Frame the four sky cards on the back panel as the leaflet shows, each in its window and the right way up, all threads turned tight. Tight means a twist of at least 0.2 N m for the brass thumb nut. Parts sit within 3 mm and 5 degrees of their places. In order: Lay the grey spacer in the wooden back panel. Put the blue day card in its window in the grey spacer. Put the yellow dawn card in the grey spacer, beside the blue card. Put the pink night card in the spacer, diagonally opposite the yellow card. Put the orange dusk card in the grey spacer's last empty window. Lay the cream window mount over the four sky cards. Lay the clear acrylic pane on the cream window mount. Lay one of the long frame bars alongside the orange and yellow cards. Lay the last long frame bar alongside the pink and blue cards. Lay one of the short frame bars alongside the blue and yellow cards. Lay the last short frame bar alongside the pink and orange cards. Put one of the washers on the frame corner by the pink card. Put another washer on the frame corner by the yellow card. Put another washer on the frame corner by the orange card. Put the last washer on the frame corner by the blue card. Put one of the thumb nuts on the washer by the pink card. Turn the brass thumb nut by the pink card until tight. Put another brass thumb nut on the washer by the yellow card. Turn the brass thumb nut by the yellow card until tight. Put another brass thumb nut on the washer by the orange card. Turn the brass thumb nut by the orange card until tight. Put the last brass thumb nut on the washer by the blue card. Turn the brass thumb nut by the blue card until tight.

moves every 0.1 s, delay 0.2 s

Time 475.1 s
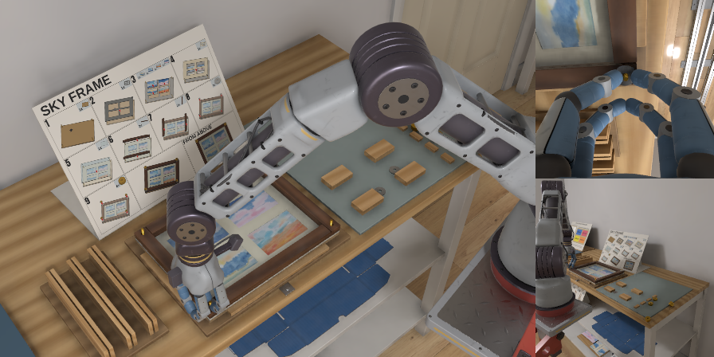C546 R472766425500600500561500420008t519491647i518515647m482507646r482495646e544642433

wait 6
Rt500507497i500489496m500492496r500508496
Rt500501499i500494498m500499499r500500499
Rt500495499i500499499m500507500r500492500
Rt500494500i500501500m500509501r500490501
Rt500494500i500502500
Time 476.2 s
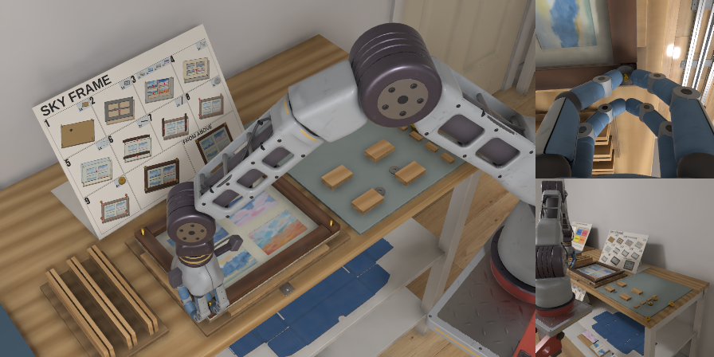C546 R472766425500600500561500420008t519490647i518515647m482507646r482495646e544642433

Rt500497501
Rt500499500
Rr500499500
R501492501
R503480502500502500500
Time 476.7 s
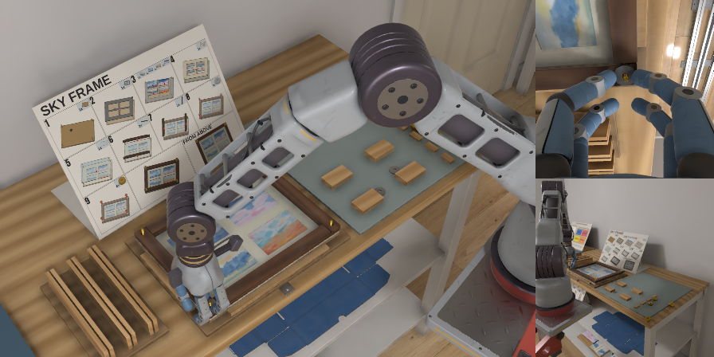C546 R472766425500600500561500420016t519484647i518516646m482516647r482485647e544642433

R515479512500514500500
R532488528500529500500
R544495539500540500500
R548497542500544500500
R549498542500544499500
